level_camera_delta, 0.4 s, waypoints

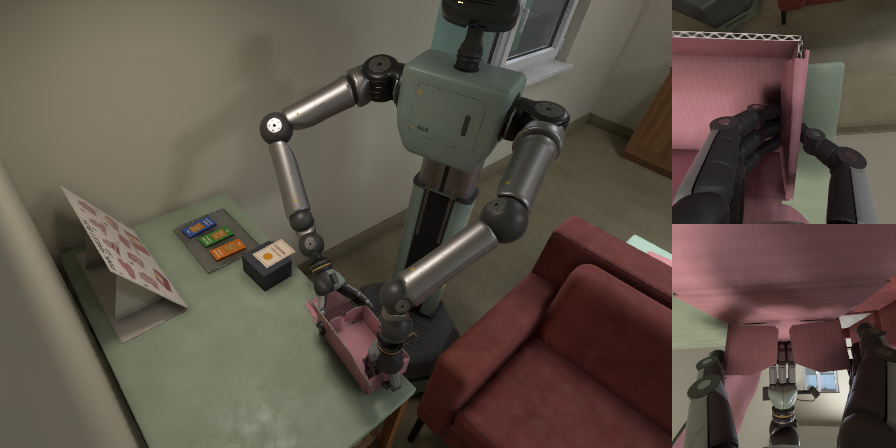R 93 1000 740, 45 57 -69, 83 1 56, 126, tips 0 -78 143, 23 85 141, 0 84 142, -23 82 143. L 189 1017 572, 1 100 1, 50 0 -86, 13, tips 0 20 143, 23 -11 145, 0 -11 146, -23 -10 145. Base. Camera 1824, 4 65 75, 100 -7 0

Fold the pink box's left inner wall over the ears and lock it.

R499494501500499500500t500499500i500500500m500500500r500500500 L500500500500500500496t500496499i500501500m500500500r500501500 B500500500
